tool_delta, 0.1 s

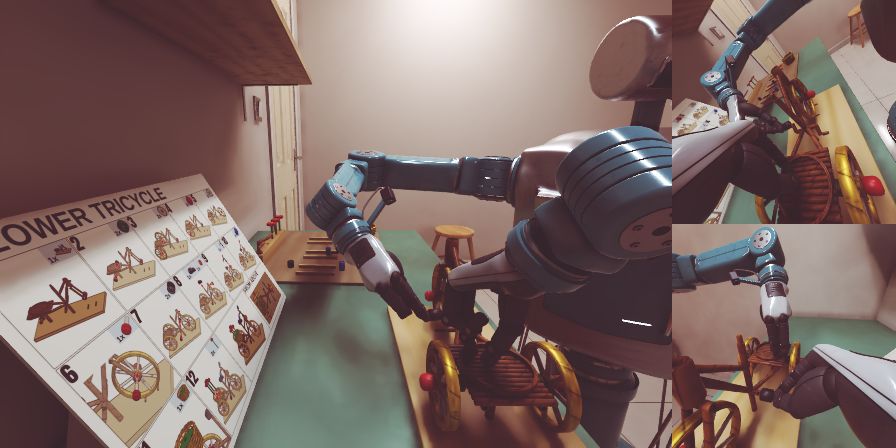R 121 240 410, 66 74 -7, -10 -1 -100, 0, tips 13 44 123, 17 52 126, 7 44 64. L 159 230 309, 0 100 0, 49 0 -87, 0, tips 17 -36 125, 16 -56 125, 6 -44 74. Base. Camera 1121, 0 25 97, 100 1 0

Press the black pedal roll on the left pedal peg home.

R504500506503502498500t505520491i505477489m500501499 L497500517500500500501t497494498i499495501m500500499 B500500500
